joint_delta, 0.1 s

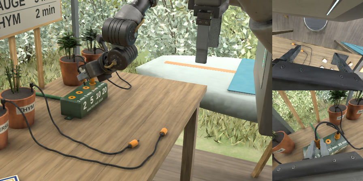R joints 97 21 -129 99 -68 -54 17, 669 -291 125, 77 -34 -54, -41 -91 0, 17. L joints 137 10 -80 141 -59 40 -130, 243 64 360, 0 0 -100, 12 99 0, 110. Torso joints 756. Camera 203 788 562, 23 -89 -39, -97 -26 2

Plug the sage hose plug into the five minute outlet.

R463509514480521407459484 L500501500501500500500500
